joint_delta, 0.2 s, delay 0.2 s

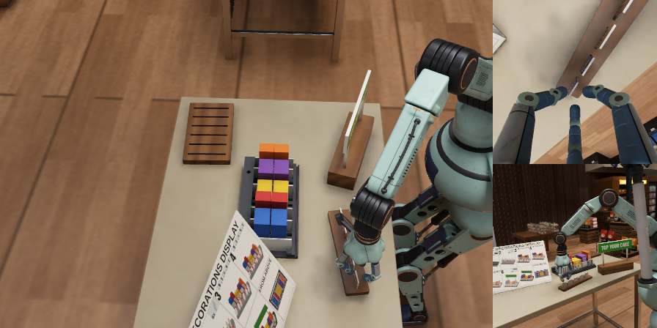R joints -55 39 88 -8 49 -130, 308 460 73, 0 0 -100, -99 -17 0, 28, tips 0 -22 146, 19 11 147, -19 11 146. Torso joints 281. Base. Camera 494 1274 1389, 7 -65 -75, -100 -8 -2

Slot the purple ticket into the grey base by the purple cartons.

R502520514492458511501t500500500i500500500m500500500 B500500500
